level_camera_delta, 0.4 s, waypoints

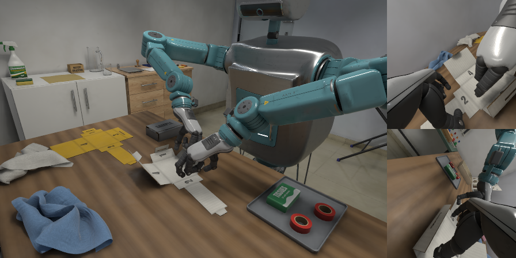R -15 362 631, -24 96 -17, 57 -1 -82, 56, tips 15 -1 124, 15 95 126, 6 44 75. L 15 367 532, -17 96 21, 90 6 44, 36, tips 16 -13 112, 15 -83 116, 6 -44 73. Base. Camera 408, 1 40 91, 100 -3 0

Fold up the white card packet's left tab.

R499500501500500500499t500500500i500500500m500500500 L503503489507483499501t500500500i500500500m500500501 B500500500
